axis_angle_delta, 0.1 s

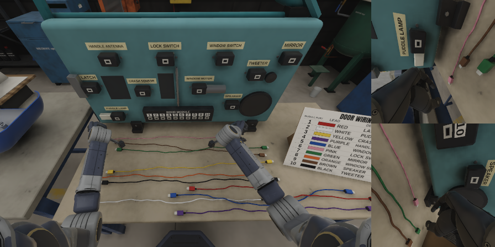R 578 -294 92, 1 -71 -70, 100 1 0, 14, tips 15 27 124, 15 67 125, 6 44 74, -10 40 66, -21 39 60. L 571 467 91, -1 71 -71, -100 -2 0, 14, tips 15 -26 124, 16 -67 125, 6 -44 74, -10 -41 66, -22 -39 59. Base. Head 0 48. Camera 112 0 710, 67 0 -75, 0 -100 0

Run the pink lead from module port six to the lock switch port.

right position: 1.5 -0.1 -1.2; rotation: 0.62 -0.52 0.59 0.1; gripper: 1.4; thumb: 0.0 0.0 0.0; index: 0.0 0.0 0.0; middle: 0.0 0.0 0.0; little: 0.0 0.0 0.0
left position: 1.2 0.2 -1.1; gripper: 1.4; thumb: 0.0 0.0 0.0; index: 0.0 0.0 0.0; middle: 0.0 0.0 0.0; ring: 0.0 0.0 0.0; little: 0.0 0.0 0.0
base: 0.0 0.0 0.0
head: 0.2 -0.1
